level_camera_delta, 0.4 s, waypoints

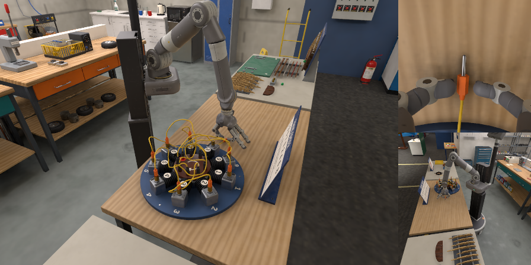R 149 791 1106, 3 100 -2, 86 -4 -51, 23, tips 0 -24 158, 30 124 157, 0 22 160, -30 124 158. Base. Camera 1644, 0 56 83, 100 0 0

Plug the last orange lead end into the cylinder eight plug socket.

R500508500500500500501t500500500i500500500m500500500r500501499
